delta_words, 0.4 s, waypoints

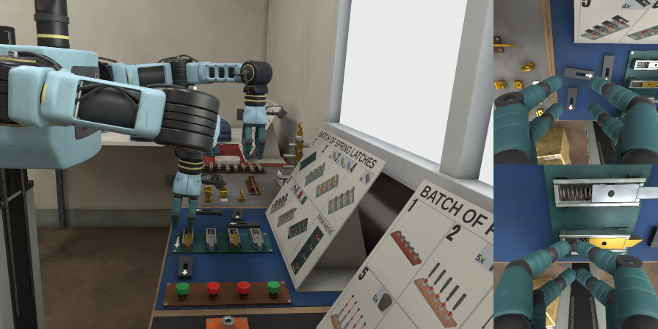R -141 373 901, -11 99 0, 10 1 -100, 5, tips 19 -14 130, 19 7 129, -19 7 130, -19 -7 130. L 27 229 1093, 0 100 0, 10 0 -99, 30, tips 18 23 131, 19 -23 131, -19 -23 131, -19 23 131. Base. Camera 419, 1 24 97, 100 -4 0

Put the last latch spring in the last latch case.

R left 1 up 87 near 1 tipaway 0 open 34t500486501i500520502m500521501r500479501 L right 0 open 1t500500500i500499500m500500500r500500500 B500500500
